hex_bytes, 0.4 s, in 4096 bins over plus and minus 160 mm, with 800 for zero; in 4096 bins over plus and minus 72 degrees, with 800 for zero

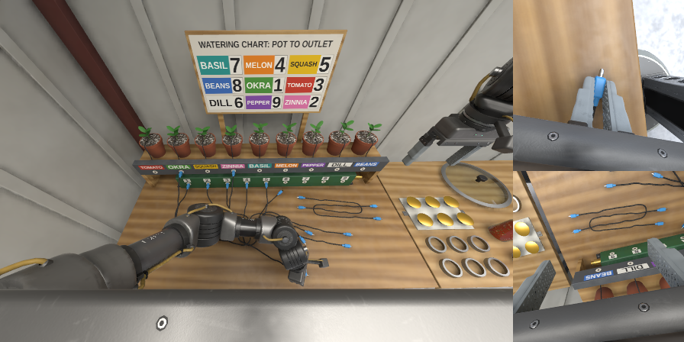R 465 342 304, 0 100 0, -100 0 0, 110. L 181 765 99, 34 93 -12, -35 0 -94, 12. Base. Head 0 52. Camera 782, 0 79 62, 100 0 0

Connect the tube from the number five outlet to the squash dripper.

8008008008008008000008797FE6C7800800800FFF800800800800800
